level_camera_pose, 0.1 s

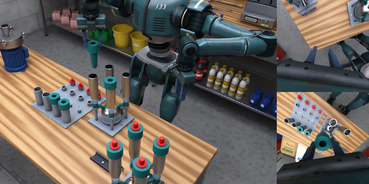R -172 534 1021, 0 100 1, 99 0 13, 50. L 190 643 831, 0 100 0, -27 0 96, 38. Base. Camera 949, 2 61 79, 100 -4 0
R457633505500600501599500513050 L548661458500600500473500596038 B500500500

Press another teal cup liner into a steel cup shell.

R469631503500600500599500513037
